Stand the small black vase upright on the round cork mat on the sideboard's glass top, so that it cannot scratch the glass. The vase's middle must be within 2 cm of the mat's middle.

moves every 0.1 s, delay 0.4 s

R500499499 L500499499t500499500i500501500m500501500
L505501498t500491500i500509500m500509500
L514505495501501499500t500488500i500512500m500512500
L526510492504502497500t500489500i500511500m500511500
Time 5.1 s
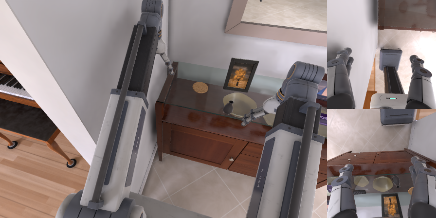C550 R597640338500600500404500528126t500425646i512574647m488574647e587587317 L491623402500600500596500472126t500575645i512426647m488426647e487571379

L537515490506504495500t500492500i500511500m500511500
L545519488507505494500t500493500i500504500m500504500
L549521487508506493500t500494500i500504500m500504500
L550521486510506492500t500499500i500500499m500500499
L550522486511506491500t500497501i500508500m500508500
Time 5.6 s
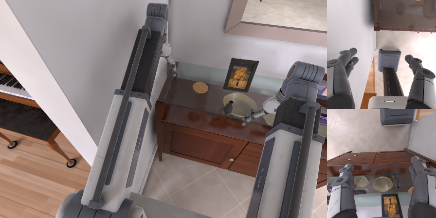C550 R597641338500600499404500528126t500425646i512574647m488574647e587587317 L501627400503600504595498470104t500561646i512440647m488440647e493574374

L551522486512507491500t500501500i500503500m500503500
L551523486513507491500t500497500i500504501m500504501
L550523487513507492500t500485499i500511500m500511500
L550523487514508492500t500499499i500499500m500499500
L550524488514508491500
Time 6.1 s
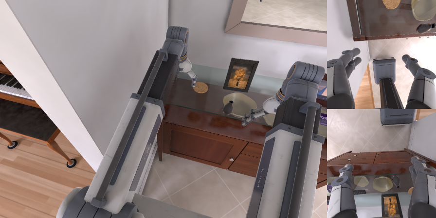C550 R597641338500600499404500528126t500425646i512574647m488574647e587587317 L526639394517597520591492459092t500556647i512447647m488447647e507586360

L550525488515508491500
L549526489516507491500
L549526489517507492500
L546527491516507492500
L543527493516506493500
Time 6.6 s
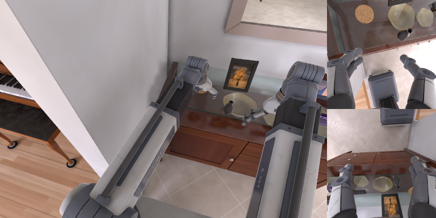C551 R597638343500600499404500527126t500425646i512574647m488574647e587584322 L552648393534586538583491446090t500554645i512447647m488447647e518599349

L535525496514505494500
L524521499511504496500
L512513501507503497500
L505505501
hold
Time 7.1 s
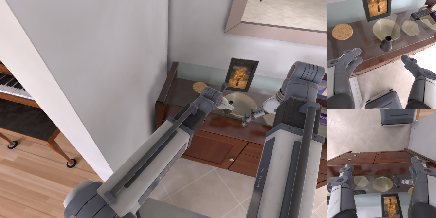C551 R597638343500600499404500527126t500425646i512574647m488574647e587584322 L575662390548569555576498435091t500555645i512447647m488447647e529618337

hold
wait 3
L498498499
L498497499
hold
hold
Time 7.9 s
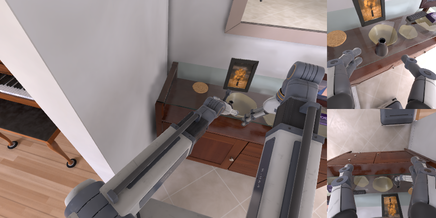C551 R597638343500600499404500527126t500425646i512574647m488574647e587584322 L578665390551564557575500433091t500555645i512447647m488447647e531624337

hold
L503504503t500495500i500504500m500504500
L506510506
L510517511i500504500m500504500
L512521513500499500500t500497500i500504500m500504500
L515525516i500504500m500504500
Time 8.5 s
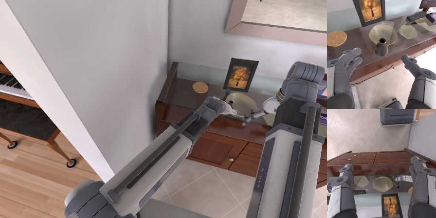C551 R597638343500600499404500527126t500425646i512574647m488574647e587584322 L578665391551564557575500433090t500554645i512447647m488447647e531624337

L516527517t500498500i500505500m500505500
L514527516t500497500i500505500m500505500
L511523513t500497500i500505500m500505500
L508517509t500497500i500505500m500505500
L505511506t500497500i500505500m500505500
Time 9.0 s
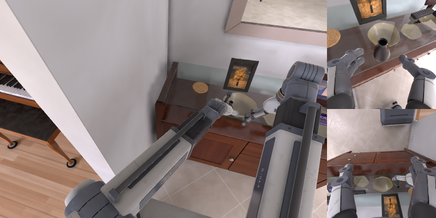C551 R597638343500600499404500527126t500425646i512574647m488574647e587584322 L585677398551564558575500434078t500549645i512454647m488454647e538633344

L503505502t500497500i500505500m500505500
Lt500495500i500505500m500505500
Lt500495500i500505500m500505500
Lt500495500i500505500m500505500
Lt500495500i500505500m500505500
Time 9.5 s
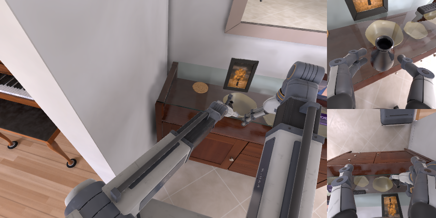C550 R597641338500600499404500528126t500425646i512574647m488574647e587587317 L590688398551564557575500434066t500544645i512461647m488461647e543643345

Lt500495500i500505500m500505500
Lt500495500i500505500m500505500
Lt500495500i500506500m500506500
Lt500500501i500506500m500506500
Lt500501500i500506500m500500499
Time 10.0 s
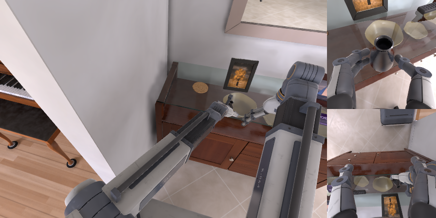C550 R597641338500600499404500528126t500425646i512574647m488574647e587587317 L590688398551564557575500434053t500537645i512468647m488468647e543643345

Lt500495499i500502499m500503499
Lt500489498i500504499m500505499
Lt500484497i500507498m500510498
Lt500485497i500509498
Li500511497m500512497
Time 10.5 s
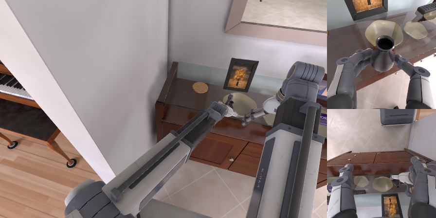C551 R597638343500600499404500527126t500425646i512574647m488574647e587584322 L589685403551564558575500434048t500537646i512473647m488471647e542641349

Lt500486497
hold
L498494501
L496485504
L491477513500499500500
L484475526500496500500
L478478538500494500500
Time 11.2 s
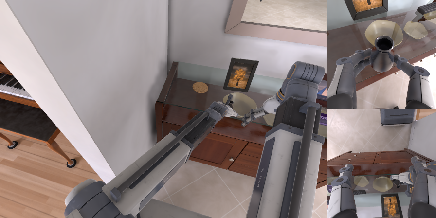C550 R597641338500600499404500528126t500425646i512574647m488574647e587587317 L590688398551564557575500434045t500534646i512473647m488471646e543643345

L473484545500492500500i500508498
L471489548500491500500
L469493549500491500500
L469496550500491500500
L470498550500491500500
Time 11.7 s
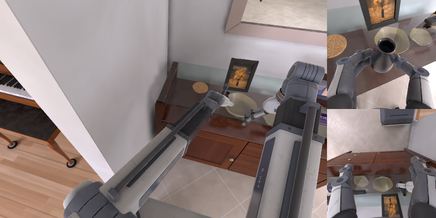C551 R597638343500600499404500527126t500425646i512574647m488574647e587584322 L581675417546564561580500440044t500533645i512474646m488471646e538632360

L471500548501492500500
L472502545501493500500
L477506537500495500500
L484509525500497500500
L491508513
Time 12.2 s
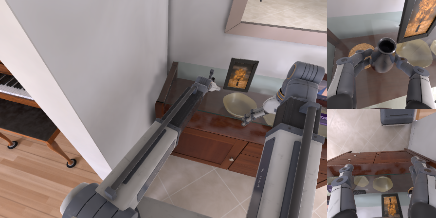C550 R597641338500600499404500528126t500425646i512574647m488574647e587587317 L565677440536565567588500453044t500533645i512474646m488471646e532634376

L496503504
hold
hold
hold
hold
